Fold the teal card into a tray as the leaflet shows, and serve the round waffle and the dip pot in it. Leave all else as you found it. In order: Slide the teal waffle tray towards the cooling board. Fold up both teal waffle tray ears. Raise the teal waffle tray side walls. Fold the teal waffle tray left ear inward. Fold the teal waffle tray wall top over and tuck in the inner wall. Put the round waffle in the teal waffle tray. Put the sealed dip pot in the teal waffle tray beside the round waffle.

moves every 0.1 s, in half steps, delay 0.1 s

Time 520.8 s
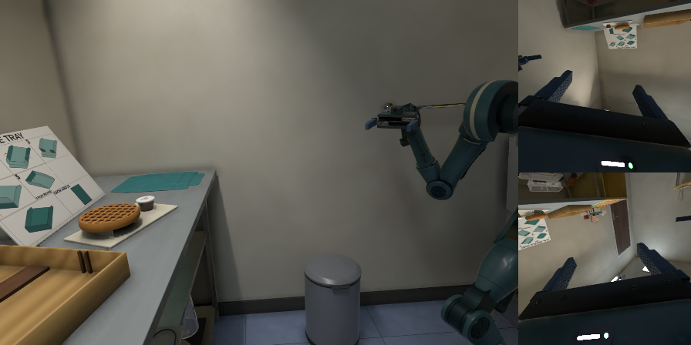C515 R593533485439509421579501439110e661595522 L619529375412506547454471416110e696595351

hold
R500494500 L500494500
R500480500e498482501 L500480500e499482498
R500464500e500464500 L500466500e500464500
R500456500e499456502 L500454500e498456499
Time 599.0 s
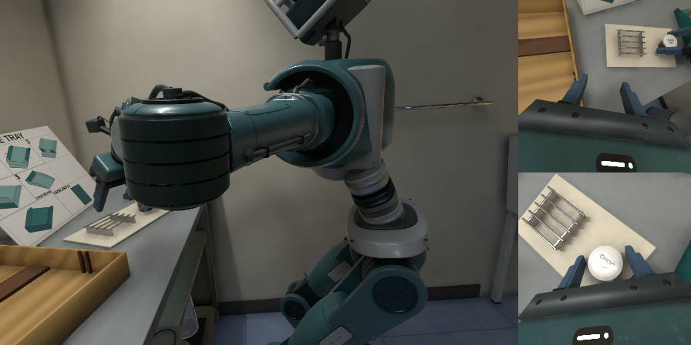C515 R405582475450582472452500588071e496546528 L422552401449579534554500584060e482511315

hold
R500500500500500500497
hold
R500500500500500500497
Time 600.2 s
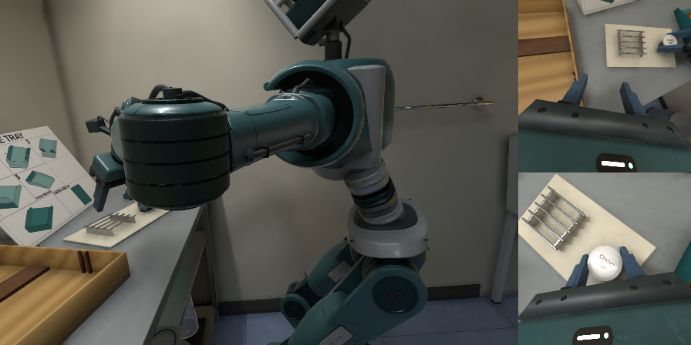C515 R405582475450582472452500588053e496546528 L422552401449579534554500584060e482511315

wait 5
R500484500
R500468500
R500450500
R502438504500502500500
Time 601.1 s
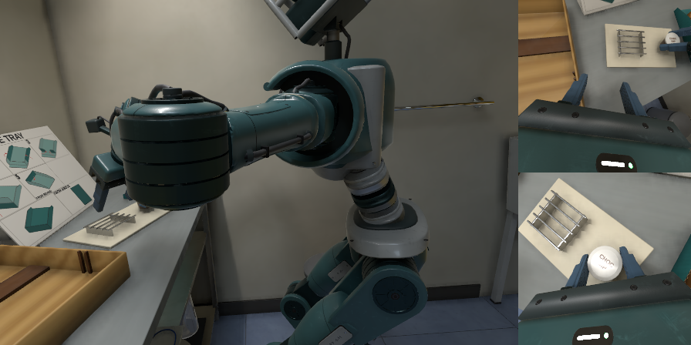C515 R405579475450582473452500588053e495545528 L422552401449579534554500584060e482511315

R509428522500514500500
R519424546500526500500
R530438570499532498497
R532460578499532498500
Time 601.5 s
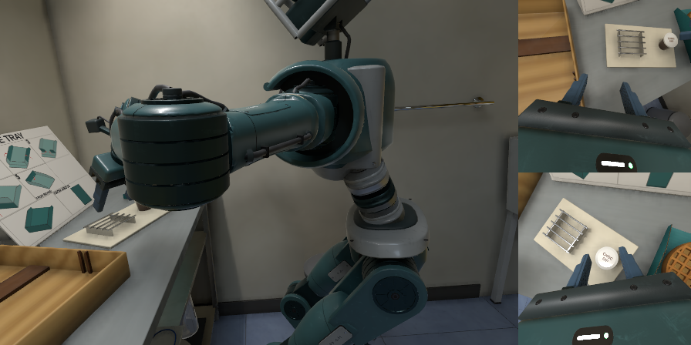C515 R408561482446582480464500593050e496538535 L422552401449579534554500584060e482511315

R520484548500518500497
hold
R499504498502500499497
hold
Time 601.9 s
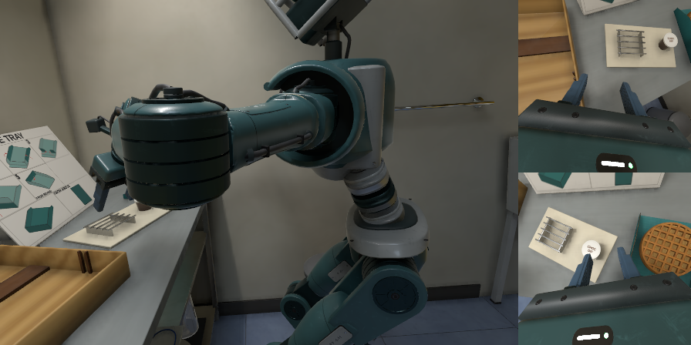C515 R412558490444582486475500597045e499538539 L422552401449579534554500584060e483511315

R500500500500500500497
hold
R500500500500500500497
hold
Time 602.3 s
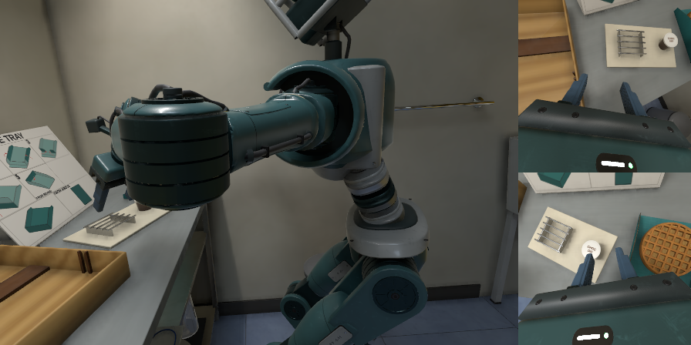C515 R412558490444582486475499597036e499538538 L422552401449579534554500584060e483511315

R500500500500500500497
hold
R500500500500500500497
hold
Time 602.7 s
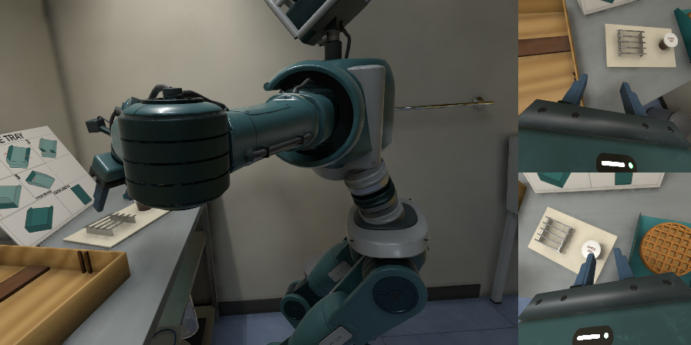C515 R412558490444582486475499597033e499538538 L422552401449579534554500584060e482511315

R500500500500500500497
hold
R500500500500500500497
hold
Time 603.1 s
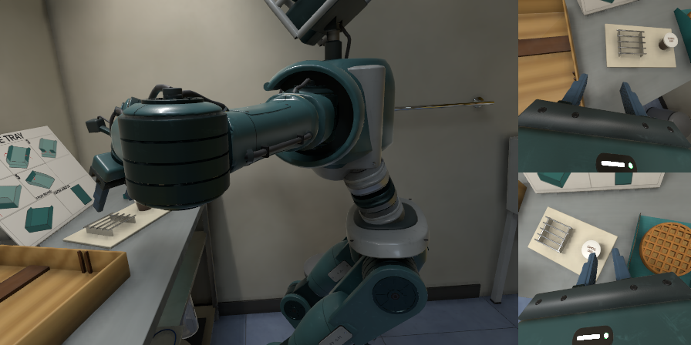C515 R412558490444582486475499597027e499538538 L422552401449579534554500584060e482511315

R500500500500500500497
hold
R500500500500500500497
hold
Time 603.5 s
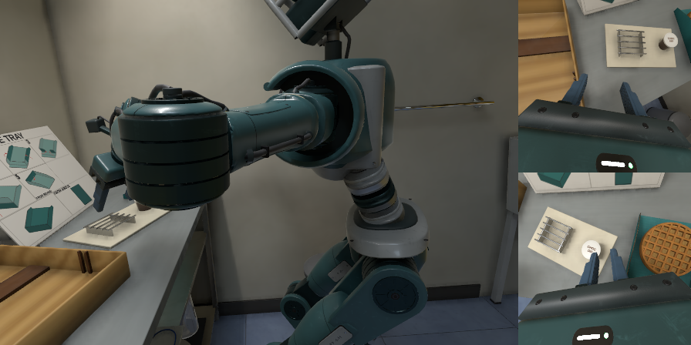C515 R412558490444582486475499597021e499538538 L422552401449579534554500584060e482511315

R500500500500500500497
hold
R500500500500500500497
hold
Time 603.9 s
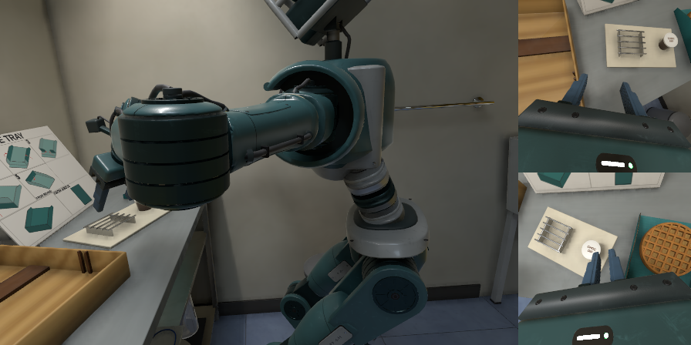C515 R412558490444582486475499597015e499538538 L422552401449579534554500584060e482511315

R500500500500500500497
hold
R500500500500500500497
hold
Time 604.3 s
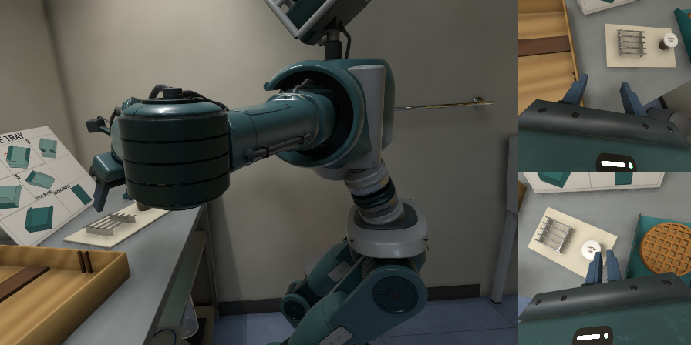C515 R412558490444582486475499597005e499538538 L422552401449579534554500584060e482511315

R500500500500500500497
R499508494500494500540
R499520480500486500540
R499530471500480500540
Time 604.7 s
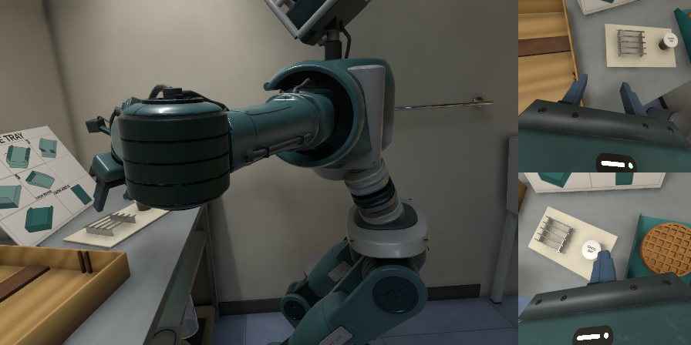C515 R412558490445582485473499596001e499538538 L422552401449579534554500584060e482511315

R500530469500478500540
R499528471500478500540
R500528473500480500540
R500522478498484501540
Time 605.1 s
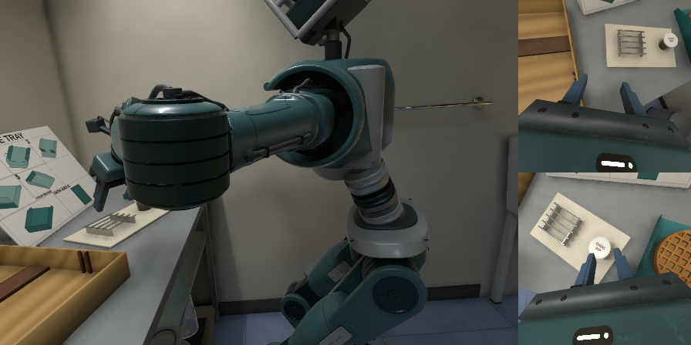C515 R412565483448582476458500591037e499541536 L422552401449579534554500584060e482511315

R499512489498492501534
R499504498500498500500
hold
hold
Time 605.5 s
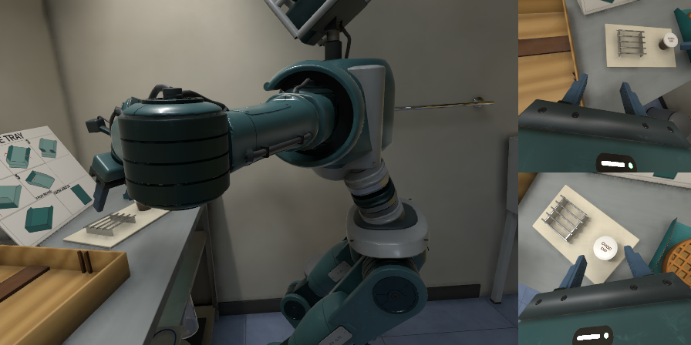C515 R412568480450582472452500587073e499542535 L422552401449579534554500584060e482511315

hold
R490524494
R479546486
R477550485
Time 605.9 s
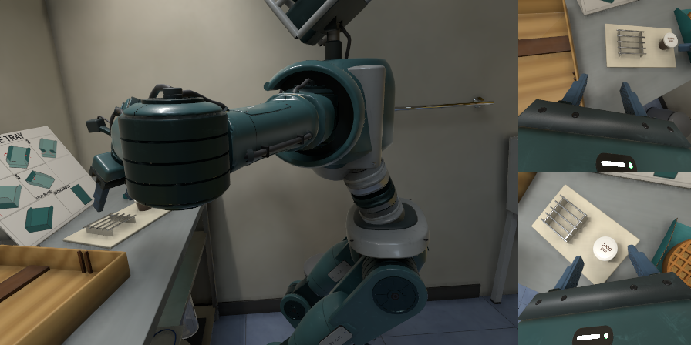C515 R410572479450582472452500587080e498544533 L422551401448579534554500584060e482511315

R478540487
R479536488
R481532489
R487518493
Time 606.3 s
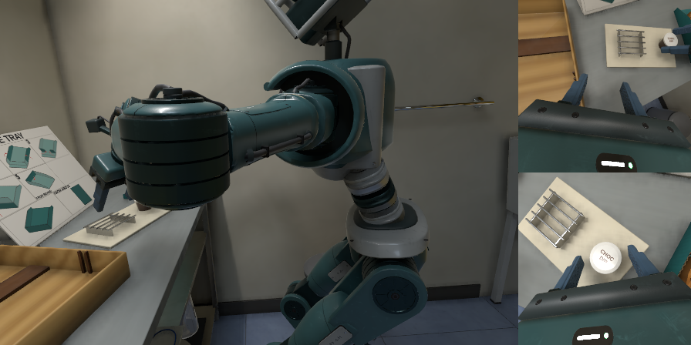C515 R405581476450582472451500587080e496547528 L422552401449579534554500584060e482511315

hold
hold
R500500500500500500497
hold
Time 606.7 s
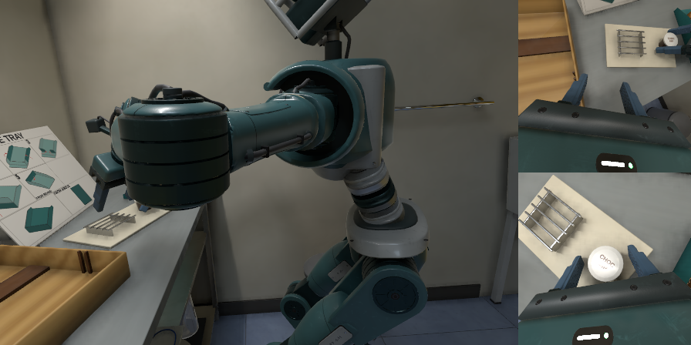C515 R404583476450582472451500587080e496547527 L422552401449579534554500584060e482511315

R500500500500500500497
R500500500500500500497
R500500500500500500497
R500500500500500500497
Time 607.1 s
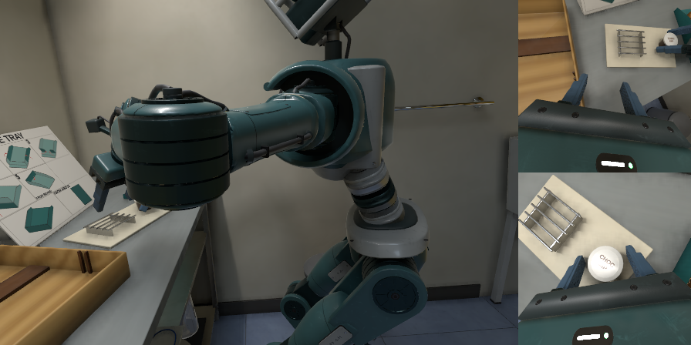C515 R404583476450582472451500587072e496547527 L422552401449579534554500584060e482511315

R500500500500500500497
R500500500500500500497
R500500500500500500497
R500500500500500500497
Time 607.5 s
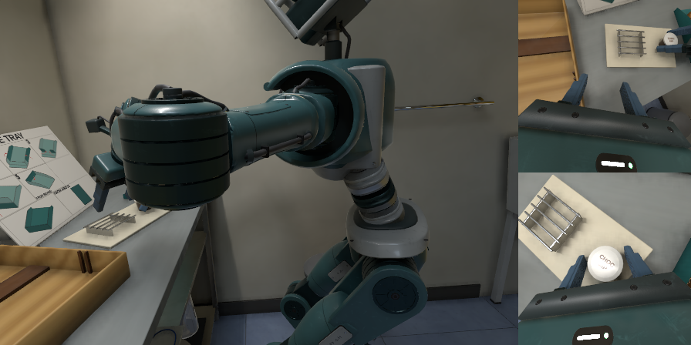C515 R404583476450582472451500587066e496547527 L422552401449579534554500584060e482511315

R500500500500500500497
R500500500500500500497
R500500500500500500497
R500498500500500500497
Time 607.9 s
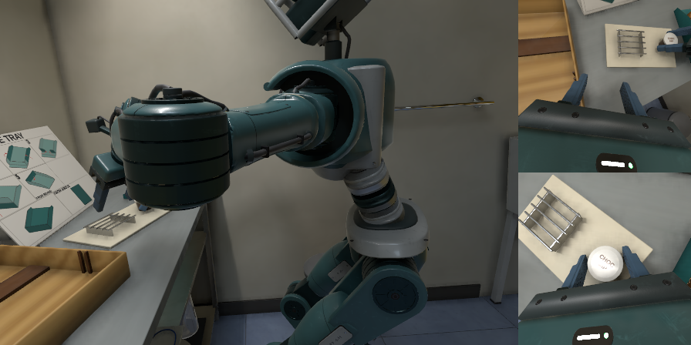C515 R404583476450582472451500587060e496547527 L422552401449579534554500584060e482511315

R500498500500500500497
R500500500500500500497
R500500500500500500497
R500500500500500500497
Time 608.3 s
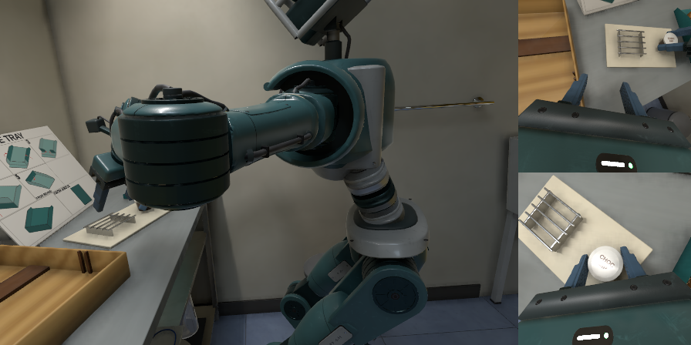C515 R404583476450582472451500587054e495547527 L422552401449579534554500584060e482511315

R500500500500500500497
R500500500500500500497
hold
R500500500500500500497
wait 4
R500488500
R500472500
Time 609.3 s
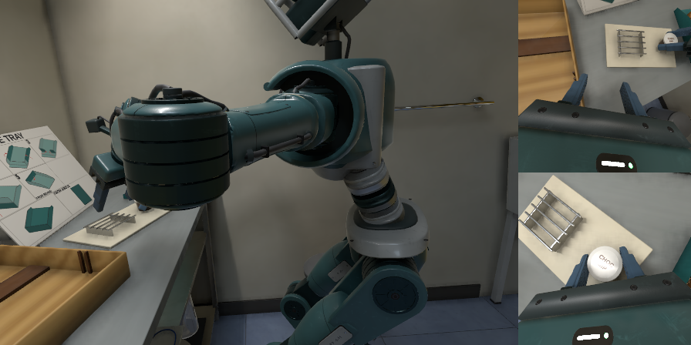C515 R404582476450582472451500587053e495547527 L422552401449579534554500584060e482511315

R501454502
R503440505500502500500
R510426520500514500500
R519420542500530500500e505468533
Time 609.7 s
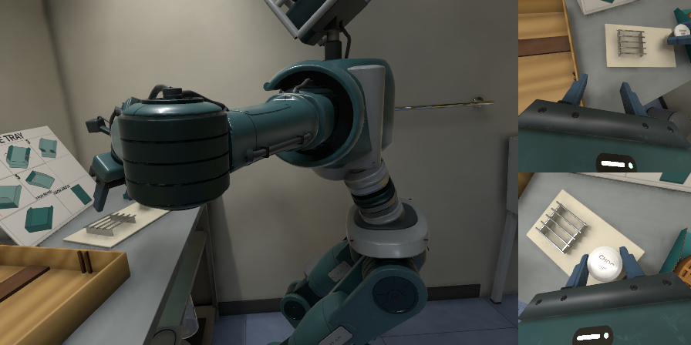C515 R405571477449582473453500588053e494543528 L422552401449579534554500584060e482511315

R529432566500536500500e519472546
R538456584499536498500
R543480595499536498500
R545498598499534498500
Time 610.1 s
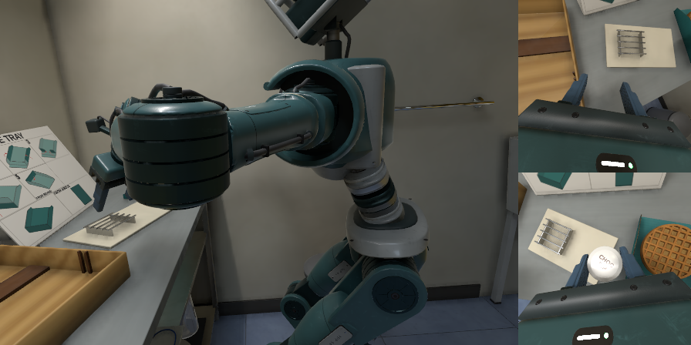C515 R412558492444582488479500598053e498538537 L422552401449579534554500584060e483511315

R545512598499534498500
R543524599500534500500
R540534594500532500500
R536542585499530498500
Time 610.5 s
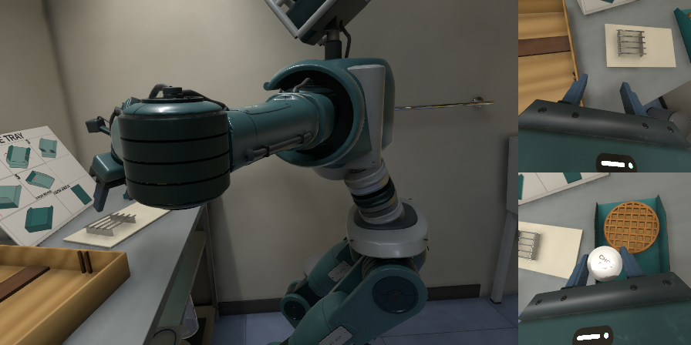C515 R423562516443582504508500600053e514541551 L422552401449579534554500584060e483511315

R524550553499518498500e542512521
R509550518500506500500e522512509
R501534502
R499514498
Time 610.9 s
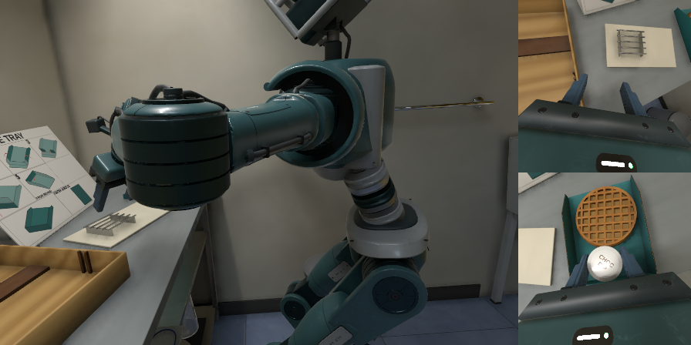C515 R427571523443582509516500599053e520543554 L422552401449579534554500584060e483511315

hold
hold
hold
R498520501
R496538502
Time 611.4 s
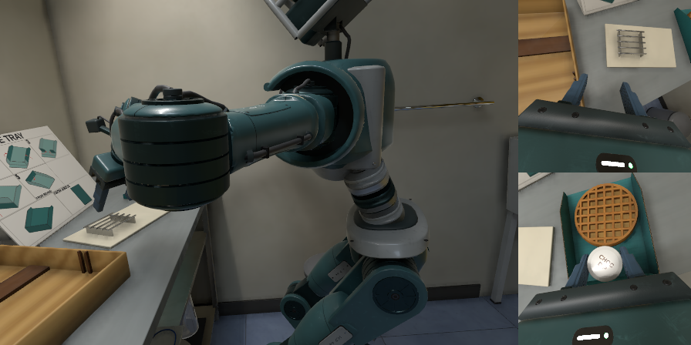C515 R427572523443582509516500599053e520544553 L422552401449579534554500584060e482511315

R498546501
R500540500
R500530500
R500520500
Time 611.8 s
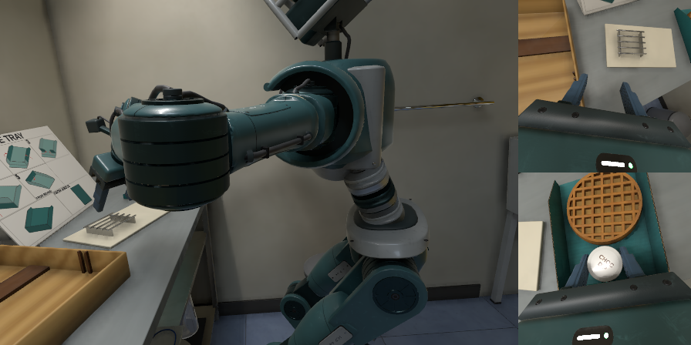C515 R426582524444582509516500599053e522548552 L422552401449579534554500584060e482511315

R500510500
R500502500500500500525
R500502500
hold
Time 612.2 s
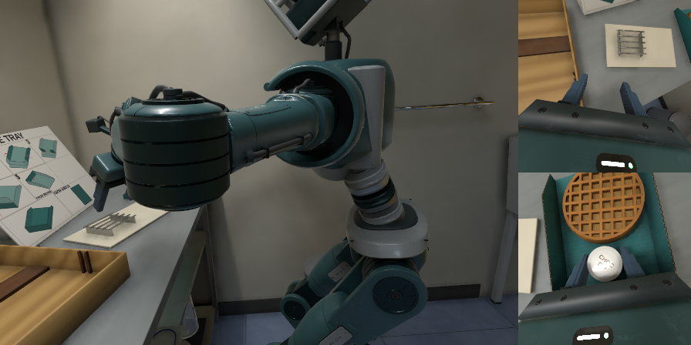C515 R426584523443582509516500599058e522548552 L422552401449579534554500584060e482511315

hold
hold
hold
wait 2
R504472500
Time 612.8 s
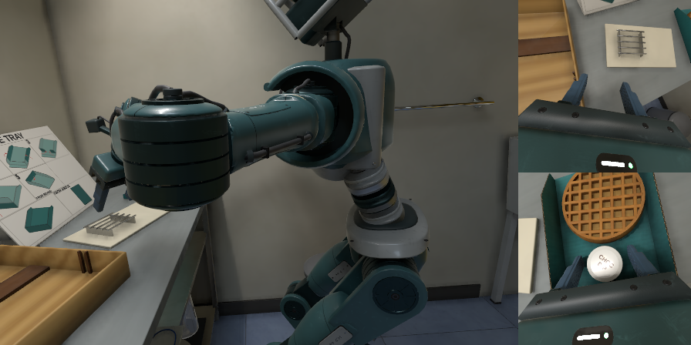C515 R426584523444582509516500599078e522548552 L422552401449579534554500584060e482511315

R507442501
R511420499
R516414496
R523418497505498497500
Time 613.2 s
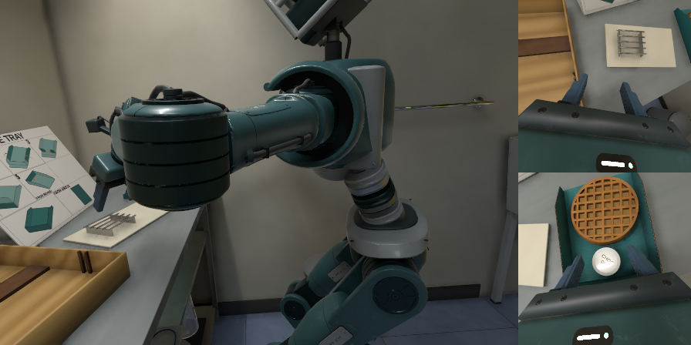C515 R428573523443582509516500599078e521545553 L422552401449579534554500584060e482511315

R532430497510498497500e496462515
R543442496507500496500
R549446495500502496500
R550450493493502499500
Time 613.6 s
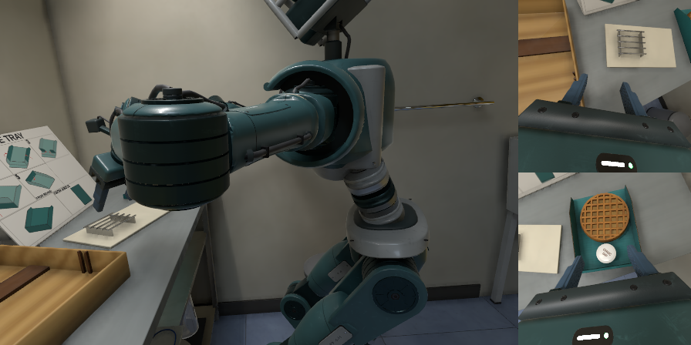C515 R435556522445582513515495599078e521537557 L422551401449579534554500584060e482511315

R547456492493500504500
R531472495495500503500
R510490497
hold
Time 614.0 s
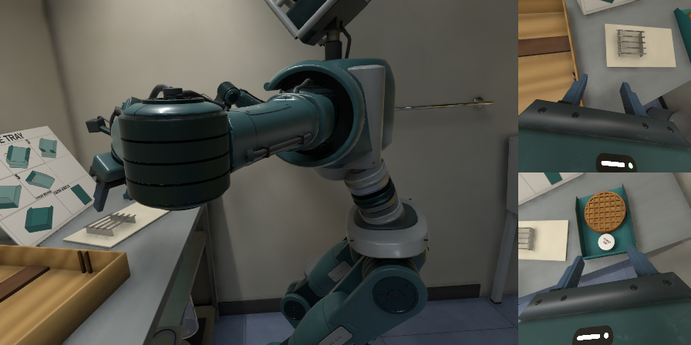C515 R444547521444582510516500599078e525534560 L422551401448579534554500584060e482511315

R500500500
hold
hold
hold
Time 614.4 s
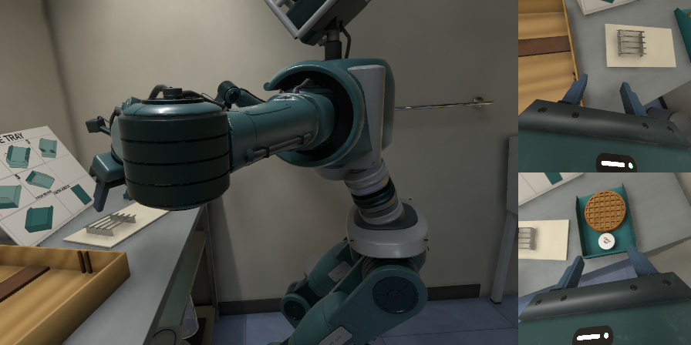C515 R444547521444582509516500599078e525534560 L422552401449579534554500584060e482511315

hold
hold
hold
hold
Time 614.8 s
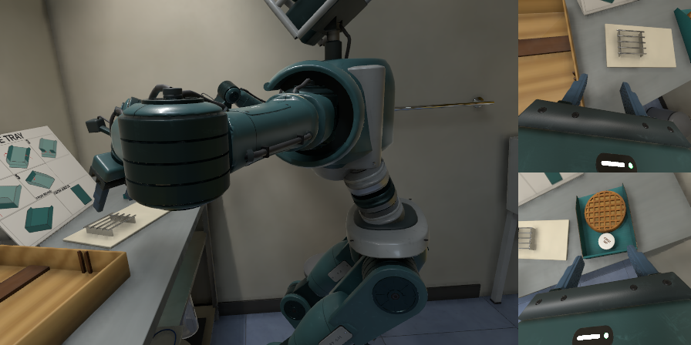C515 R444547521444582509516500599078e525534560 L422552401449579534554500584060e482511315

hold
hold
hold
hold
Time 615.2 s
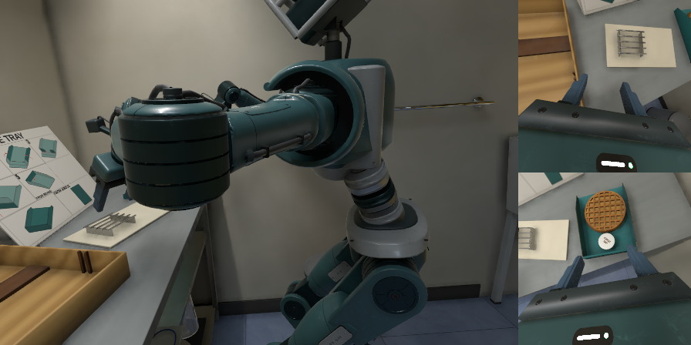C515 R444547521444582509516500599078e525534560 L422552401449579534554500584060e482511315

done
